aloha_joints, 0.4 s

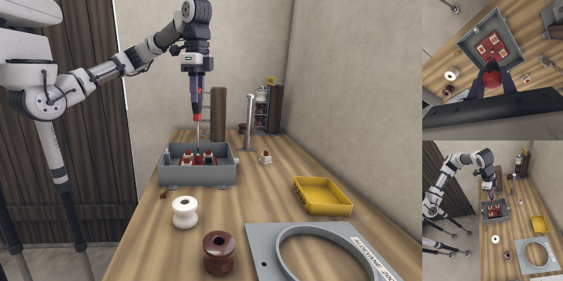R joints -61 108 69 104 67 105 152, 680 37 245, -1 0 -100, 37 93 0, 31. Torso joints 608. Base. Camera 706 -598 330, 2 94 -33, 100 -2 1
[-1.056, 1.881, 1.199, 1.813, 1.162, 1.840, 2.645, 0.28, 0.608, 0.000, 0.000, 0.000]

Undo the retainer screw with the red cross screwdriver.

[-1.040, 1.842, 1.178, 1.818, 1.191, 1.871, 2.937, 0.20, 0.608, 0.000, 0.000, 0.000]
